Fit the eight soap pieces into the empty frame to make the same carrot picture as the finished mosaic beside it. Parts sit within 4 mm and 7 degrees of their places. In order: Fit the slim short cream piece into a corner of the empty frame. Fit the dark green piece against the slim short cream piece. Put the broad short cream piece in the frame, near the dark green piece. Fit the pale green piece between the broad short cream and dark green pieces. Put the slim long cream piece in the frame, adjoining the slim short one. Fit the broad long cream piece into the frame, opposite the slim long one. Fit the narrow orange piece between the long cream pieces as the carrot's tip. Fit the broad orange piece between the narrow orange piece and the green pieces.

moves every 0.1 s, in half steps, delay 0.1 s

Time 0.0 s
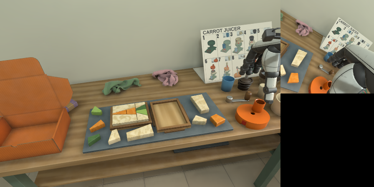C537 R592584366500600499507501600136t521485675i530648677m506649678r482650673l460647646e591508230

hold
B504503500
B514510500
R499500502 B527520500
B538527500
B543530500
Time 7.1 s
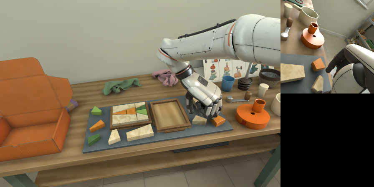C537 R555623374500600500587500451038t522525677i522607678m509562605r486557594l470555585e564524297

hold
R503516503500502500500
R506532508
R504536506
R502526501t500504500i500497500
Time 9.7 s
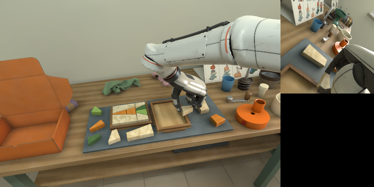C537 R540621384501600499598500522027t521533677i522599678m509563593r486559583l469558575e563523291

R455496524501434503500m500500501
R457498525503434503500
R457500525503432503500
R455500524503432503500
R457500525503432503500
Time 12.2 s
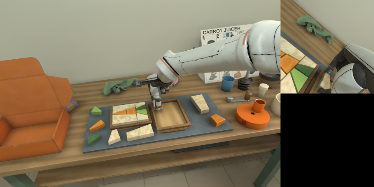C537 R509628402500600500480500598028t521532677i521600678m509563594r486559584l470558576e567522287

R503498499t500498500i500503500
Rt500495500i500506500m500500502r500500502l500500501
Rm500499506r500498504l501498503
R503494499m500499508r500497505l500498506
R503486499m500499507r500498505l501499506
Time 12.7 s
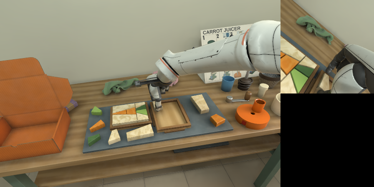C537 R509628402500600500480500598036t521527677i521606678m509563597r486558586l469557577e567522288

R496474494500496500500t500497500i500502500m499500505l500501504
R485464488500488500500t500498500r500500503l501500503
R468464476500474500500
R449476465500460500500m500500501r500501502
R435488455500450500500r500501502
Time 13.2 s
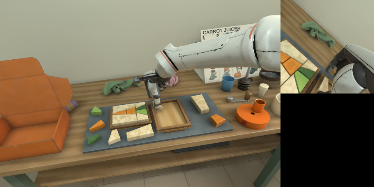C537 R504621399500600500466500594040t521525677i521609678m508562605r486556592l470556584e568521284

R426494450499444502500
R425494450497442501500
R423496447497440501500
R422496446499438504500
R420496446499436504500
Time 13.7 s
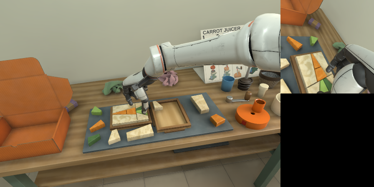C537 R484620386502600501423501564040t521524677i521609678m509562605r486557594l470555585e566522287

R416498444497436503500
R415502442497436503500
R413504441497432503500
R415506442497432503500
R417508442497436503500
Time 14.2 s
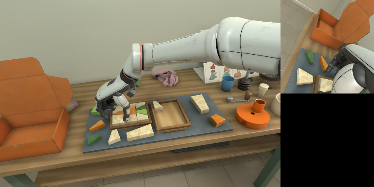C537 R463620372501600501401501514040t521524677i521609678m509562605r486557594l470555585e558525294

R423510447497442501500
R433512455497450501500
R455512467497464501500
R473510480497478503500
R489506490497490503500
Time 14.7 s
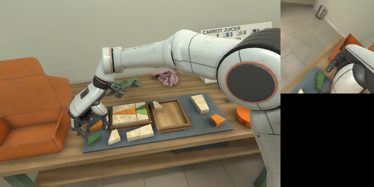C537 R444623360501600501406501465040t521524677i521609678m509562605r486557594l470555585e544533304

hold
hold
R503498499500500500500
hold
hold
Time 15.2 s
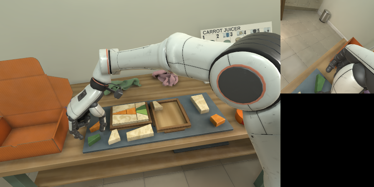C537 R442624359500600500408500460040t521524677i521609678m509562605r486557594l470555585e542534305

R503514503
R504528506500502500500
R505532504
R502524501t500504500i500496500
R503518499t500506500i500494500
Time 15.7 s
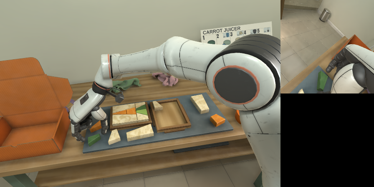C537 R443629360500600500408500461040t521525677i521609678m509562605r486557594l470555585e541535307

R503512497t500506500
Rt500505500i500494500
Rt500505500i500494500
Rt500505500i500494500
R500498500t500505500i499494500
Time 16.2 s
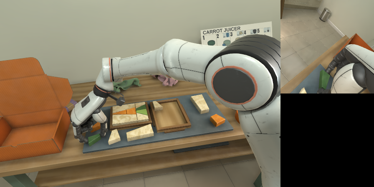C537 R443632360500600500408500461028t521532677i522601679m509562605r486557594l470555585e541535307

Rt500503499i500495499r500500499l500500499
Rt501507498i501491498m500500496r500501496l500501497
R503498499t501510497i501489497m500500495r500500496l501500496
R503490499t501509498i501492498r500500496l501501496
R504478499500502500500t501508499m500500495r500500496l501501496
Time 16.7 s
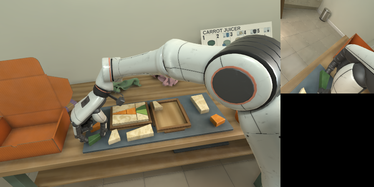C537 R443632360500600500408500461026t521533676i521599678m509562601r486557590l470556581e541535307

R513460505500508500500t501507499i501493499m500500496r500500496
R528450512500518500500i501494499m500500496r500501496l500501497
R552458527500532500500t500506499i500494499m500500496r500501496l500501497
R573474539500546500500i500494499m500501496r499501497l500501497
R589482549500558500500r499502498
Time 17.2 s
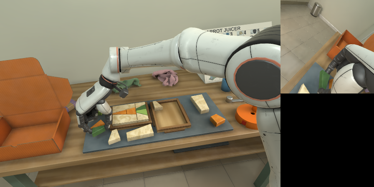C537 R451622364500600500402500479027t521533676i521599678m509562595r486558584l470558576e547531303

R596484552500564500500i501495499m500501500
R598486552502564501500r500501500l500499501
R597486554503564499500r500500501
R599490555501566498500t501505499m500500501
R599494555501566498500
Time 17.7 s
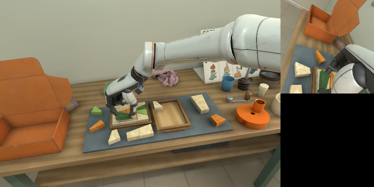C537 R479619380499600499410499543027t521533676i522599678m509563594r486559584l469557576e565522288

R599498555501564496500
R599498555501564496500
R596502553503564497500
R592504550503560497500
R585504547501556496500m500500501r500500501
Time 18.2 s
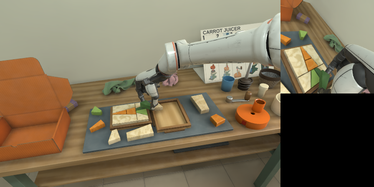C537 R504619394498600499450500586027t521533676i522599678m509563594r486559584l469557576e571521281

R578506543502550494500
R558508534502538494500
R538508520501524496500
R520506509501512496500
hold
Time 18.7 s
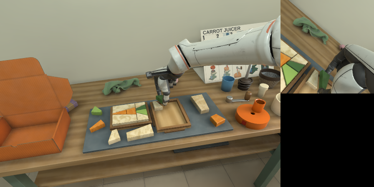C537 R518621402499600499478501598027t521533676i522599678m509563595r486559585l469557576e571521282

hold
R500498500
hold
R503502499500502500500
R503508497500504500500
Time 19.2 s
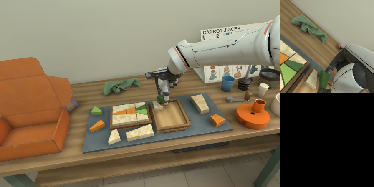C537 R518621402500600500479501598027t521533676i522599678m509563595r486559585l469557576e571521283

R503514497
R503516497
R503514499
R503514499
R500512500
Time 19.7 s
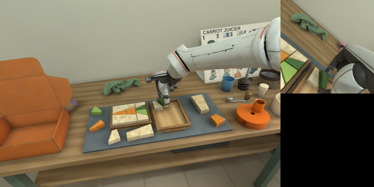C537 R518625402500600499480501598027t521533676i522599678m509563595r486559585l469557576e570521284

R497512501t500504500i500496500
R496508501t500502500i500498500
R496504501t500499500i500501500
hold
R500498500t500498500i500502500
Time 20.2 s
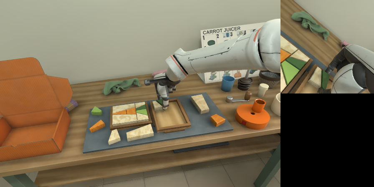C537 R517628402500600499480501598029t521532677i522600678m509563595r486559585l469557576e569521285

Rt500498500i500502500
Rt500495500i500505500
Rm500499505r500500503l501498503
R503496499m500499507r500501505l501498506
R503488499m500499508
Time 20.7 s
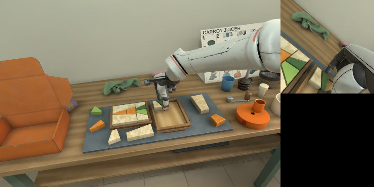C537 R517628403500600499480501598036t521527676i522606678m509562598r486559586l469556578e569521286

R499478496502498501500t501505500i500495500m500500506r500498507l501500505
R489466490502490501500t501506500
R476464479500480500500t500505500i499494500r500498503l500500502
R457474465500466500500t500501500i500498500
R441486451500452500500t500504499i500494499m500500498r500500498l500500499
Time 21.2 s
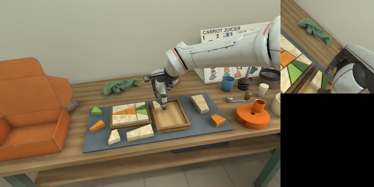C537 R511621398500600500466500594028t521532676i521601678m509562605r486557594l470555584e571521281

R433492444498444499500t500502500i500499500m500500501r499500500l501500500
R427492442497442501500t500502500i500496499m499500500
R424494441499440504500t500500501i500501500m500500501r500500501
R420496437499436504500
R419498435497436503500
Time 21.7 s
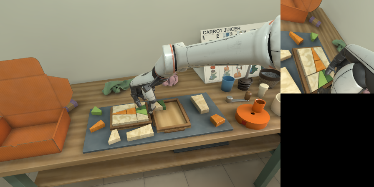C537 R491620383501600501421501562025t521534677i522599678m509561605r486557594l470555584e570521282

R419502435497436503500
R419504437497434503500
R420508437497436503500
R427510442497444503500
R440512449497450503500
